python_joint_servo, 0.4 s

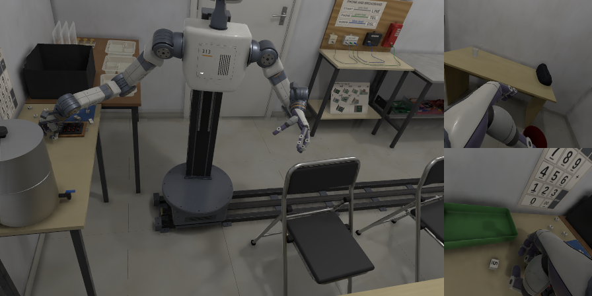R joints -23 34 43 96 3 -88 92, 237 -718 19, 18 -11 -98, -52 -85 0, 9, tips 17 30 106, 18 64 107, 6 43 75, -10 41 66, -21 39 60. L joints -3 37 13 139 36 -67 77, 494 263 275, 52 -65 -56, -81 -58 -7, 96, tips 15 12 123, 21 -106 124, 4 -106 125, -13 -107 122, -28 -104 102. Torso joints 682. Base. Camera 1414 -153 955, -77 15 -62, 8 99 13
right.servo_j([-0.394, 0.588, 0.755, 1.678, 0.048, -1.530, 1.610])
right.gripper.move(0.009)
right.move_thumb(0.017, 0.030, 0.106)
right.move_index(0.018, 0.064, 0.107)
right.move_middle(0.006, 0.043, 0.075)
right.move_ring(-0.010, 0.041, 0.066)
right.move_little(-0.021, 0.039, 0.060)
left.servo_j([-0.048, 0.637, 0.226, 2.428, 0.633, -1.170, 1.345])
left.gripper.move(0.096)
left.move_thumb(0.015, 0.012, 0.123)
left.move_index(0.021, -0.106, 0.124)
left.move_middle(0.004, -0.106, 0.125)
left.move_ring(-0.013, -0.107, 0.122)
left.move_little(-0.028, -0.104, 0.102)
torso.move(0.682)
base.move(0.000, 0.000, 0.000)

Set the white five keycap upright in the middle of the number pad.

right.servo_j([-0.357, 0.530, 0.759, 1.722, -0.023, -1.438, 1.709])
right.gripper.move(0.010)
right.move_thumb(0.018, 0.029, 0.106)
right.move_index(0.018, 0.065, 0.107)
right.move_middle(0.006, 0.044, 0.074)
right.move_little(-0.021, 0.039, 0.059)
